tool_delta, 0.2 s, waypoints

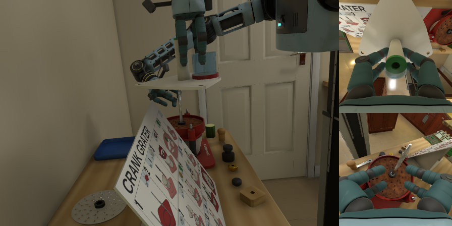R -3 219 900, 57 49 -66, -60 -30 -74, 34, tips 18 -25 109, 19 25 110, -19 25 110, -19 -25 110. L 44 44 571, 0 100 0, 0 0 100, 20, tips 19 18 131, 19 -18 131, -19 -29 130, -19 30 131. Base. Camera 414, -3 27 96, 99 10 0

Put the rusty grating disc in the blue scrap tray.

R496504516499509535501t500500500i500500500m500500500r500500500 L500500499500500500485t500483494i500530484m500532487r500469488 B500500500
